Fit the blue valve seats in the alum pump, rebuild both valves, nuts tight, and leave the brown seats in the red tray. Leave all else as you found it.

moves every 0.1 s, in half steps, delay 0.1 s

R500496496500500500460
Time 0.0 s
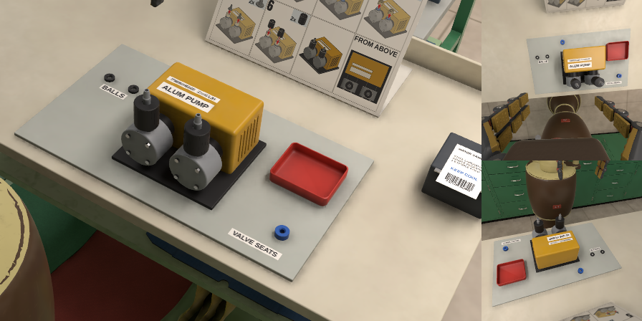C546 R470684516500600501583500445132e421568436

R505482492500512500460
R511462487500532500460
R516470481500556500500
R520502476498576500460
R520538476498594500460
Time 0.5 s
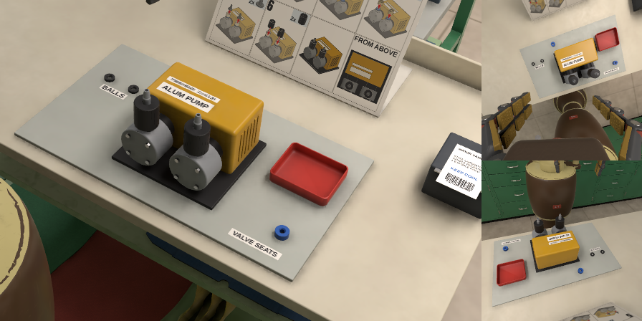C546 R473681513500600500556500417118e420568434

R518560479500604498460
R516570481500608498460
R514570481500610498460
R512572479500612498500
R514572481502610498500
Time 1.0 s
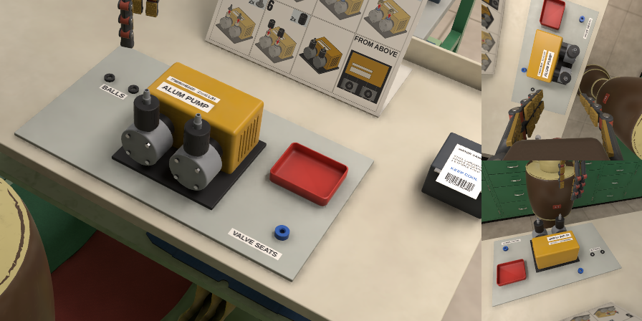C546 R477697509500600499470499405076e425570438

R514572481502610498500
R514570481500612498500
R512572483500612498500
R511572485502610498500
R505572488502610498500
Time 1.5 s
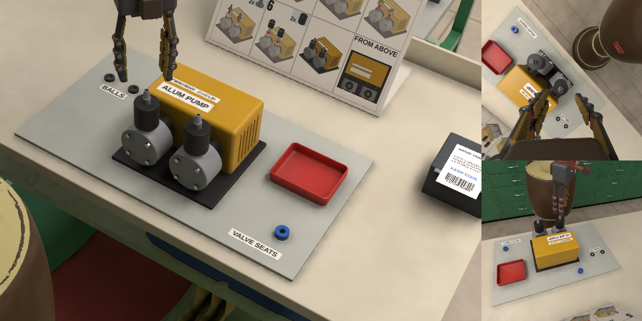C546 R481717505500600499402500478060e432575446

R501572494500608498500
R500560498500582498500
R500542498500544498500
R498522498502516498500
R498510496
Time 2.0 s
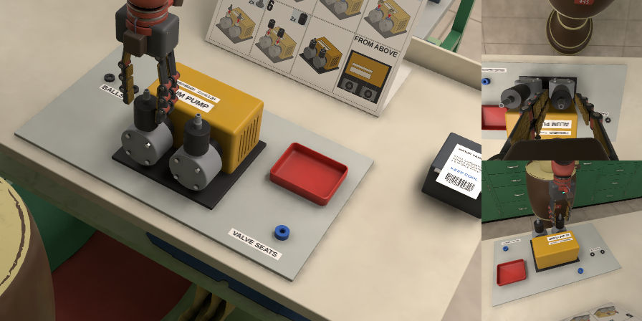C546 R482733505500600499412500547060e440582454

R498502496
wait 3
R500498498
hold
R500496496
hold
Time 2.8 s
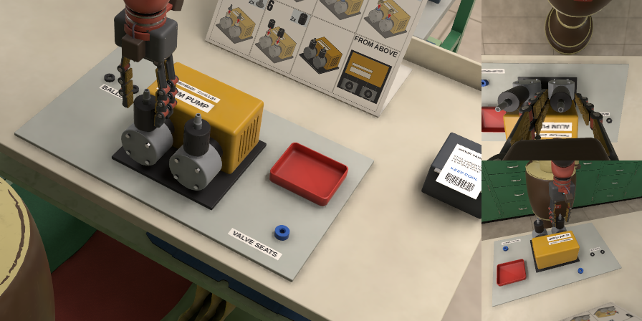C546 R482735504500600500412500547060e441583455

hold
R500496498500500500473
hold
hold
R500498496
hold
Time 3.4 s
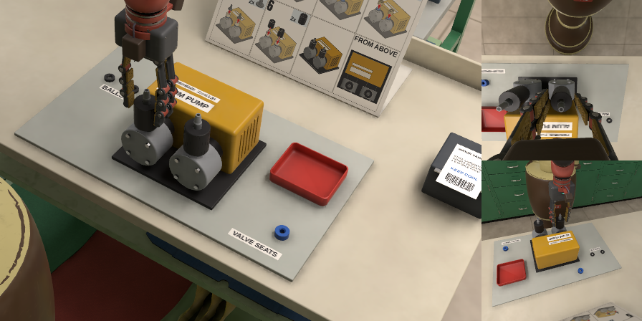C546 R482734504500600500412500547054e440583455

hold
hold
hold
hold
R500496498500486500500
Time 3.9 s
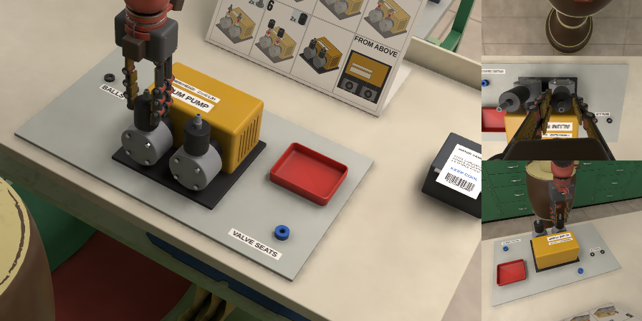C546 R482734504500600500412500547042e440583454

R500496498500464500500
R500496498500436500500
R500496498500408502500
R500496498500394502500
R500496498500392502500
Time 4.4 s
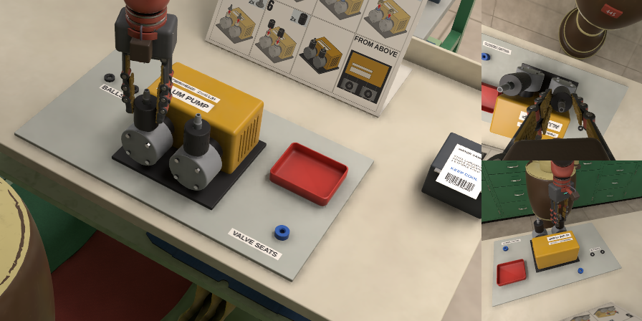C546 R482734504500600500400500495042e440583454

R500496498500392502500
R500496498500392502500
R500496498498392502500
R498496498498390502500
R498496498498390502500
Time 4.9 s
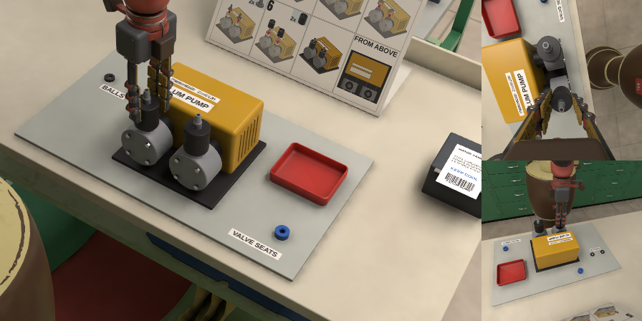C546 R482734504501600501451501413042e440583454

R498496498498392502500
R498496498498392502500
R498496498498390502500
R498496498498390502500
R498496496498392500500
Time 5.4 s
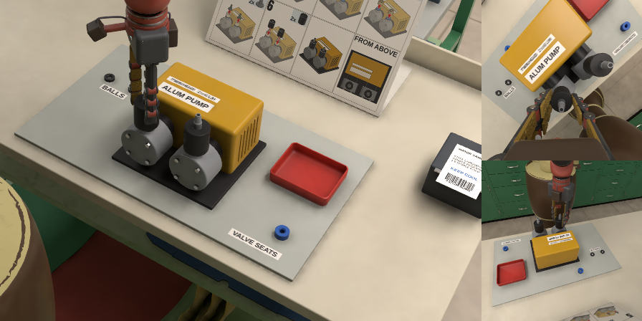C546 R482734504500600501539501408042e440582454

R498496496498392500500
R498496496498392500500
R498496496498392500500
R498496496498390500500
R498496496498390500500
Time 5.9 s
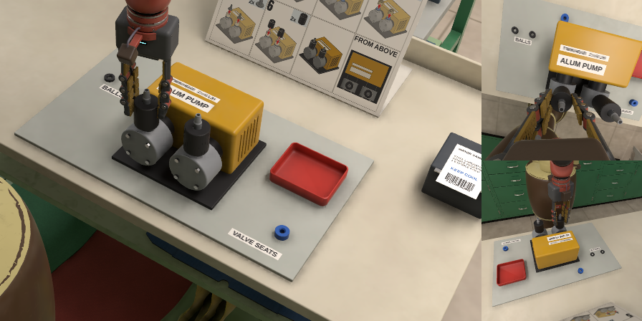C546 R482734504500600501599500483042e440582454

R498496496498392500500
R501496494498392500500
R501496494498390500500
R501496494498390500500
R501496494500392500500
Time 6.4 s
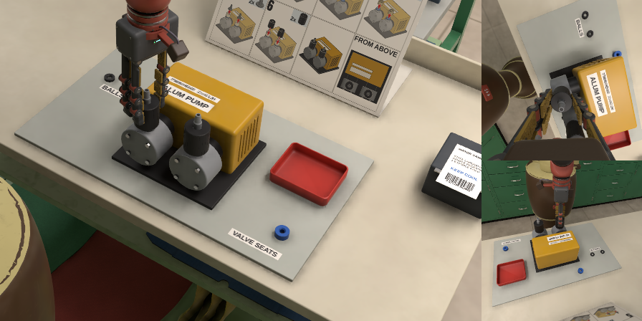C546 R482734504500600500558500581042e440583454

R501496494500392500500
R500496496500390500500
R502494496500390500500
R502494496500392500500
R502494496500420500500
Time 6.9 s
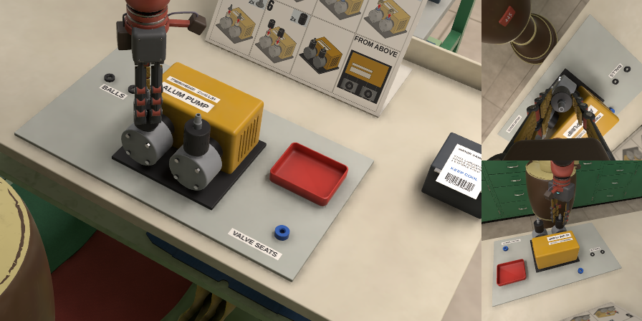C546 R482734504500600500462500593042e440583454

R502496496500462500500
hold
hold
R502496496500502500510
hold
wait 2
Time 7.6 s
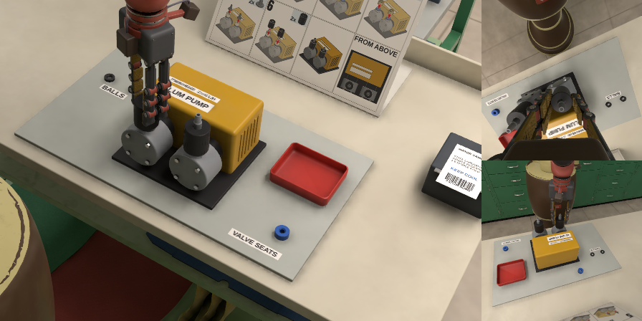C546 R482734504500600500439500579042e440583454

hold
hold
R500496498
hold
R500496498500510500500
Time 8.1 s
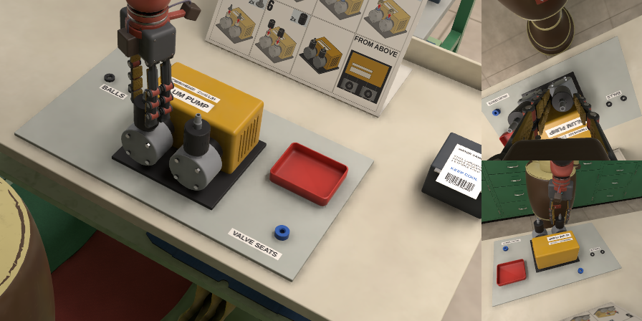C546 R482734504500600500439500580052e440583454

R500496498500550500500
R500498498500592500500
R498498498500610498500
R498498498500612498500
R500496498500612500500
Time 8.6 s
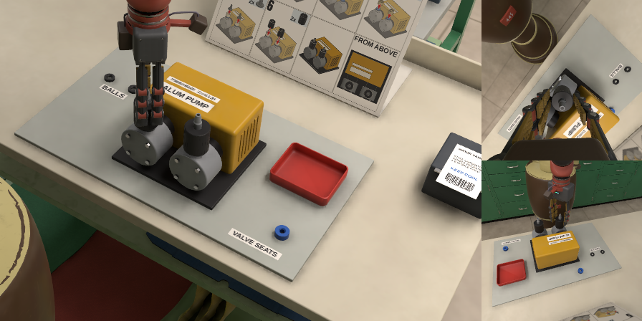C546 R482734504500600500491500600052e440583454

R500496498500612500500
R500498498500612500500
R500498498500612498500
R500496498500612498500
R498496498500612500500
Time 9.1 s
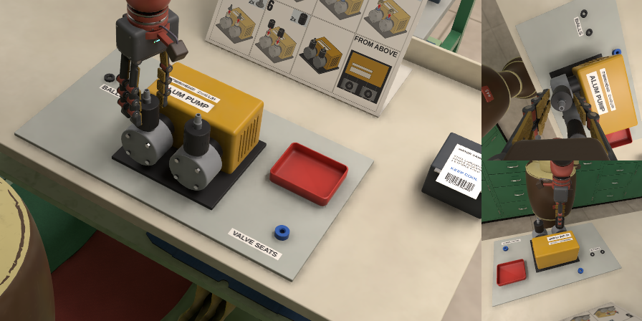C546 R482734504500600500582500558052e440583454

R498498496500612500500
R500498496500614500500
R500496498500614500500
R500496498500612500500
R500498498500612498500
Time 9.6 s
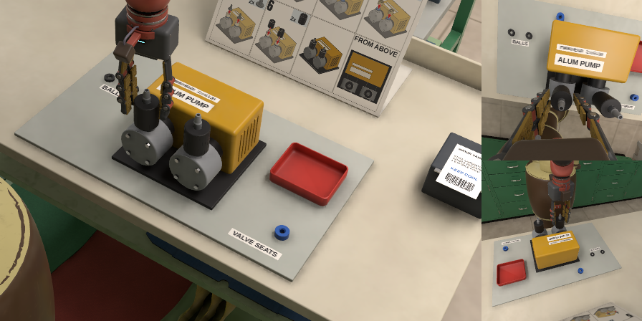C546 R482734504500600500586500449052e440583454

R500498498500612498500
R498496498500612500500
R500496498500612500500
R500498498500612500500
R500498498500612500500
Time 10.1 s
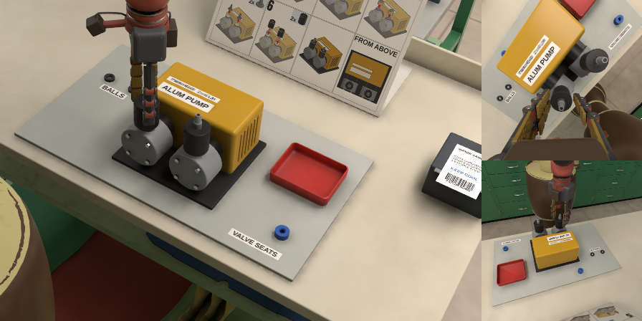C546 R482734504500600500499500400052e440583454

R500496498500612498500
R500496498500612498500e505498508
R498498498500612498500
R500498498500612500500
R498498498500612500500
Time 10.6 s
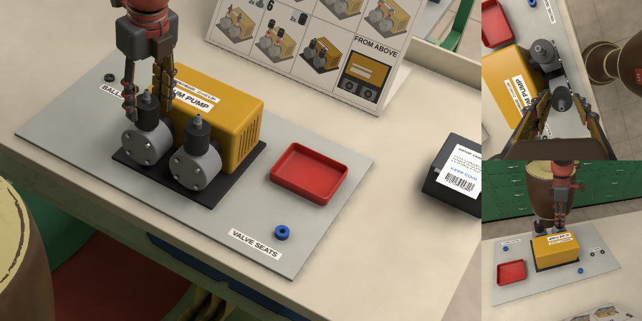C546 R482734504500600499419500442052e441582455

R500496498502612498500
R500496498500612498500
R500496496500602500500
R500496498500562500500
hold
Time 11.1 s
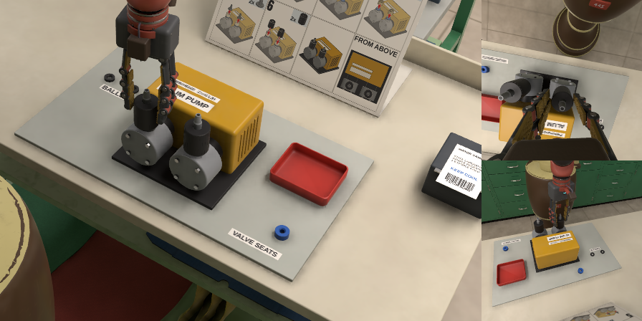C546 R482734504499600500410500544052e441582454

hold
R498498498500500498481
hold
hold
hold
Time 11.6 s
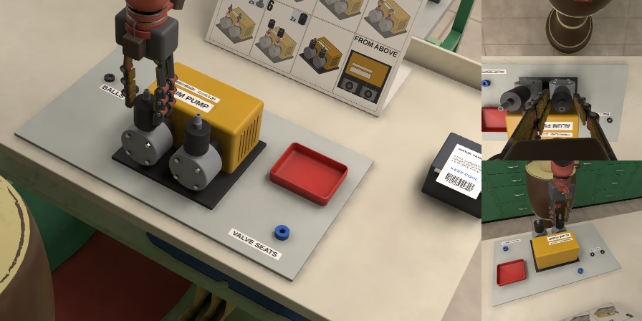C546 R482734504500600500412500547052e440582454

hold
hold
hold
hold
hold
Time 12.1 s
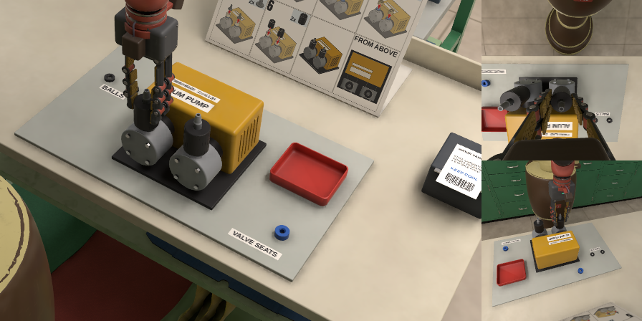C546 R482734504500600500412500547042e440582454

hold
hold
R502496498500470500500
R502496498500426502500
R502496498500396502500
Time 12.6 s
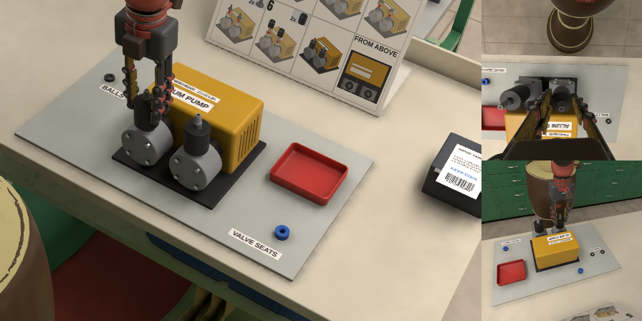C546 R482734504500600500408500540042e440582454

R502496498500388502500
R502496498500386502500
R500496498500386502500
R500496498500386502500
R500496498500386502500
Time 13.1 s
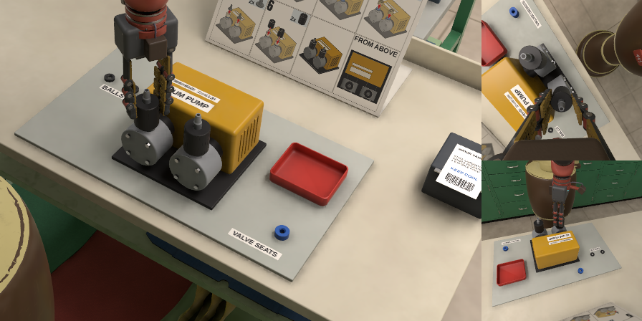C546 R482734504501600500417501444042e440582454

R500496498498388502500
R500496498498388502500
R500496498498388502500
R500496498498388502500
R498496498498388502500
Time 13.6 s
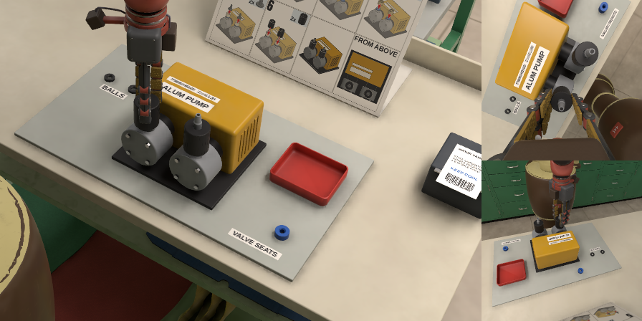C546 R482734504501600501507501400042e440582454

R498496498496386502500
R498496496498386500500
R498496496498388500500
R498496496498388500500
R498496496498386500500
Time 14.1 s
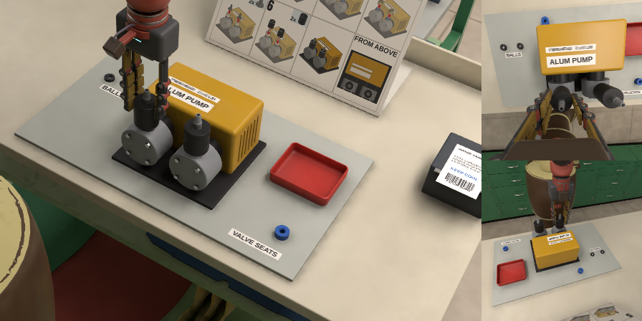C546 R482734504500600501594501465042e440582454

R498496496498386500500
R500496496498388500500
R500496496498388500500
R500496496500388500500
R500496496500386500500
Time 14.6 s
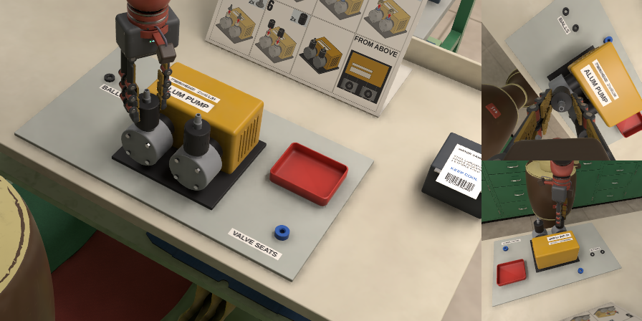C546 R482733504499600501583500555042e440582454

R500496496500386500500
R500496496500388500500
R502496496500388500500
R502496496500388500500
R502496496500388500500
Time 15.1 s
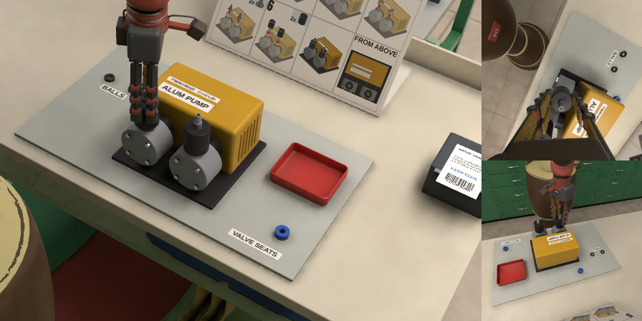C546 R482733504500600500494500600042e440582454

R502496496500416500500
R502496496500460500500
hold
hold
R502496498500502500510
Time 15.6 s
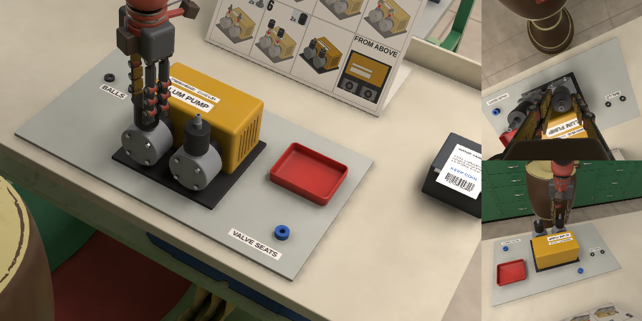C546 R482733504500600500439500579042e440582454

hold
hold
hold
hold
hold
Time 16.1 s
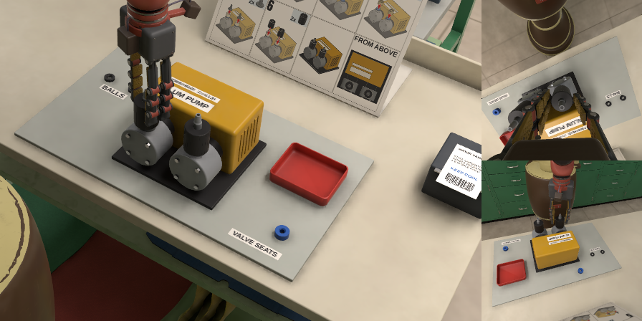C546 R482733504500600500439500580052e440582454

hold
R498498498500528500500
R500498496500574500500
R500498496500604500500
R500496498500612498500
R500496498500612498500
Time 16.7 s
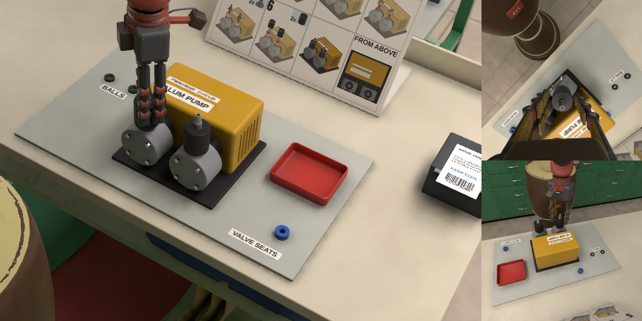C546 R482733504499600500481500598052e440582454

R498498498500612500500
R498498498500612500500
R500498498500612498500
R500496498500612498500
R500496498500612500500
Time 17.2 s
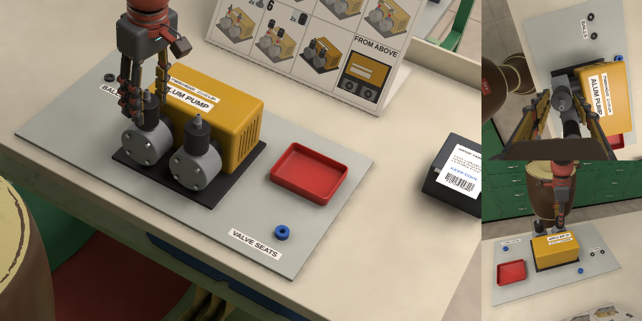C546 R482733504500600500575500566052e440582454

R500496498500612500500
R500498498500612500500
R498498498500612500500
R500498496500612500500
R500496496500612498500
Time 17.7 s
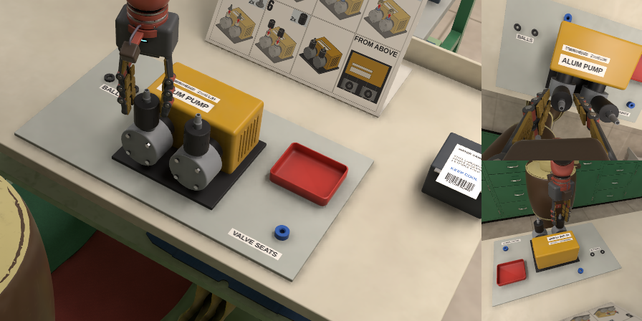C546 R482733504500600500595500468052e440582454

R500496498500614498500
R498498498500614500500
R498498498500612500500
R500498498500612500500
R500496498500612498500
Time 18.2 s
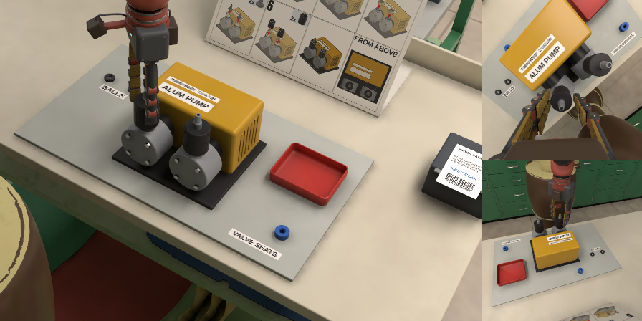C546 R482733504500600500520500402052e440582454

R500496496500612498500
R498496498502612500500
R498498498502612500500
R500498498500612500500
R500498498500612500500
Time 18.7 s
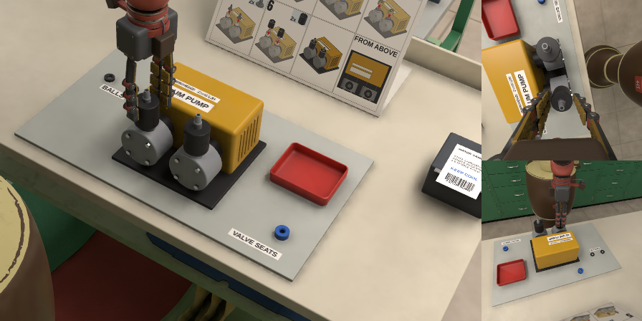C546 R482733504500600500425500434052e440582454

R500498498500612498500
R498498498500612498500
R498496498500612500500
R500496498500584500500
R500498498500538500500
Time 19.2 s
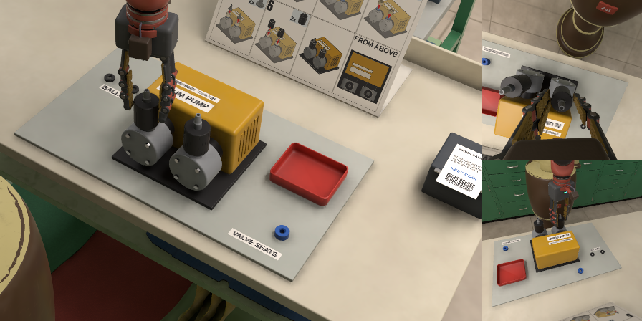C546 R482733504500600500408500539052e440582454

hold
R500496498500500500500
hold
R500496498500500500481
hold
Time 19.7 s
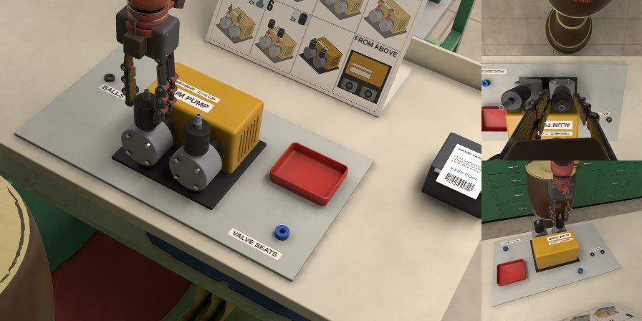C546 R482733504500600500412500547052e440582454

hold
hold
hold
R500498496
hold
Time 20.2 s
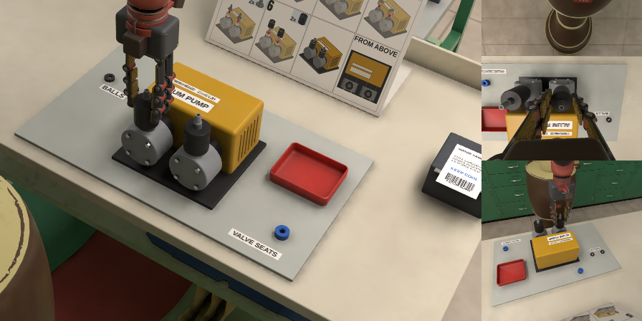C546 R482733504500600500412500547042e440582454

hold
hold
R500498496500470500500
R500498496500426500500
R500498496500396500500
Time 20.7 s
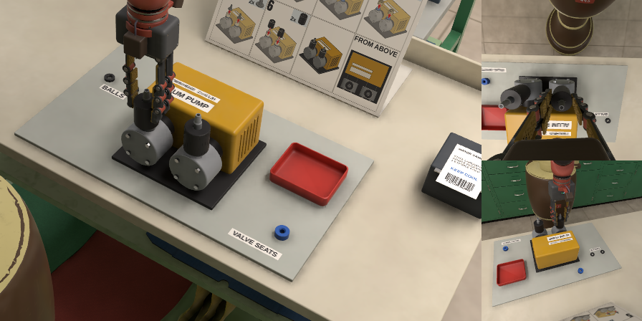C546 R482733504500600500405500533042e440582454

R500498496500388500500
R500498496500386500500
R500498496500386502500
R500498496500386502500
R500498496500386502500
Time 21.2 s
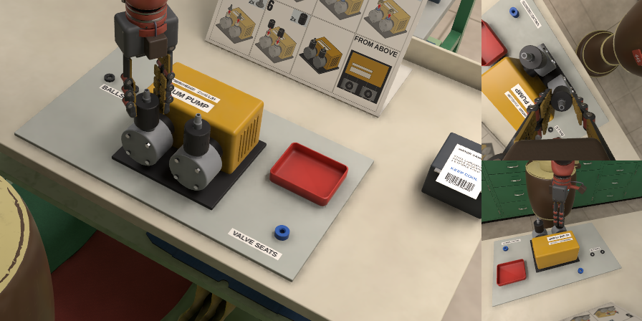C546 R482733504501600500423500436042e440582454

R500498496500388502500
R500498498500388502500
R500498498498388502500
R500498498498388502500
R500498498498386502500
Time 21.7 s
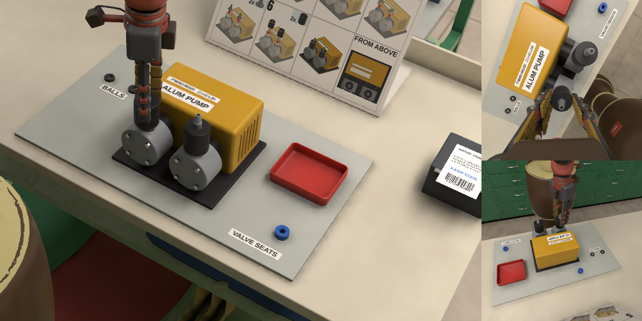C546 R482733504501600501517501401042e440582453

R500498498498386502500
R500498498498388502500
R500498498498388500500
R500498498500388500500
R500498498500388500500
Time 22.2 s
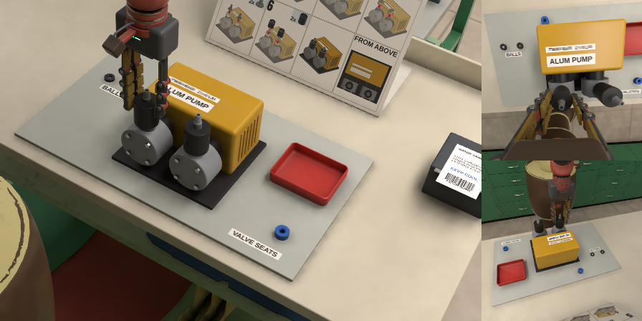C546 R482733504500600500590500456042e440582453

R500498498500386500500
R500498498500386500500
R500498498500388500500
R500498498500388500500
R500498498500388500500
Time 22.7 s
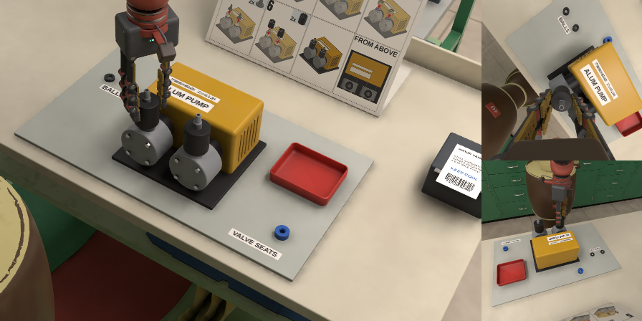C546 R482733504500600501583500556042e440582454

R500498498500388500500
R500498496500388500500
R500498496498388500500
R500498496498388500500
R500498496500388502500
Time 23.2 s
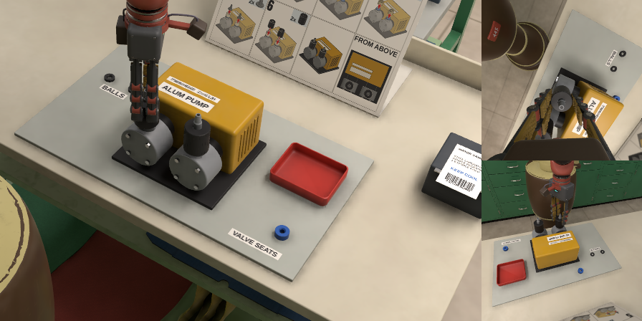C546 R482733504500600501484500599042e440582453

R500498496498416500500
R500498496498460500500
hold
hold
R500498496498500500510
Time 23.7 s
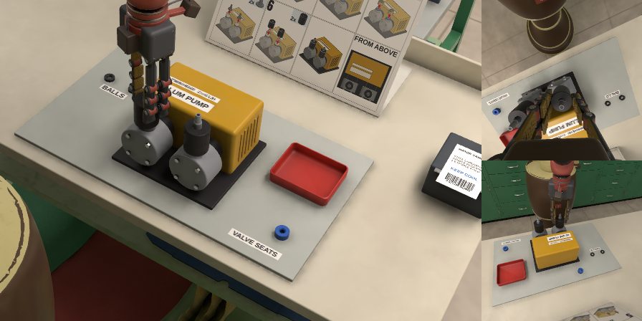C546 R482733504500600500439500579042e440582453

hold
hold
hold
hold
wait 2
R500496500500528500500
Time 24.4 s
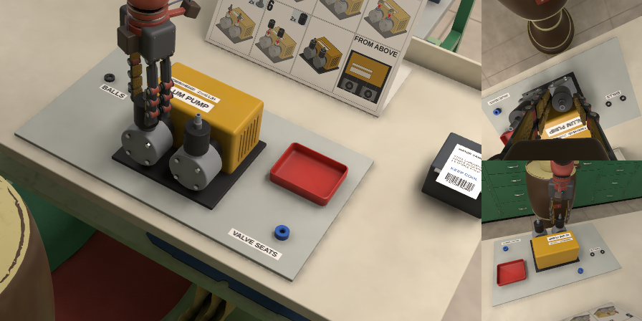C546 R482733504500600500439500579052e440582454

R500496498500574500500
R500498498500602498500
R498498498500610498500
R498496498500610498500
R500496498500610500500
